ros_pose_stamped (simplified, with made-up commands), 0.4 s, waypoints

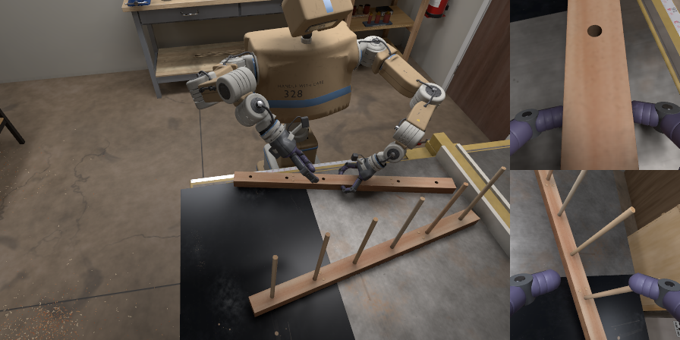R 598 -171 348, 51 58 -63, 85 -24 47, 55, tips 0 -36 135, 0 36 136. L 400 47 17, -19 -64 -75, -96 28 0, 44, tips 0 33 133, 0 -28 130. Base. Camera 1092 -436 987, -65 14 -75, 23 97 -2
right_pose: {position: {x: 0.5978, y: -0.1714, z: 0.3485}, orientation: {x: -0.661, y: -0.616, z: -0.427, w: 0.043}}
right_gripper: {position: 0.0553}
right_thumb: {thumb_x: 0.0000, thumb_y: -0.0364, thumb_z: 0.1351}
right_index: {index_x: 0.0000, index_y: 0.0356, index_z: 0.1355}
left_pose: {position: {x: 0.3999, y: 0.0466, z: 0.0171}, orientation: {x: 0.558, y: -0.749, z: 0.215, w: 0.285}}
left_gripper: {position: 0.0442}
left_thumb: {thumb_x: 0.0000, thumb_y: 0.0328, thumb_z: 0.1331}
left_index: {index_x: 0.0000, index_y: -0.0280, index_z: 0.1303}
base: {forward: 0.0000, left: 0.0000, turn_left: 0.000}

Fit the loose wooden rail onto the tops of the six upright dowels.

right_pose: {position: {x: 0.5983, y: -0.1716, z: 0.3482}, orientation: {x: -0.661, y: -0.616, z: -0.426, w: 0.043}}
right_gripper: {position: 0.0558}
right_thumb: {thumb_x: 0.0000, thumb_y: -0.0370, thumb_z: 0.1356}
right_index: {index_x: 0.0000, index_y: 0.0359, index_z: 0.1356}
left_pose: {position: {x: 0.4004, y: 0.0466, z: 0.0261}, orientation: {x: 0.558, y: -0.749, z: 0.215, w: 0.285}}
left_gripper: {position: 0.0283}
left_thumb: {thumb_x: 0.0000, thumb_y: 0.0100, thumb_z: 0.1211}
left_index: {index_x: 0.0000, index_y: 0.0034, index_z: 0.1113}
base: {forward: 0.0000, left: 0.0001, turn_left: 0.000}
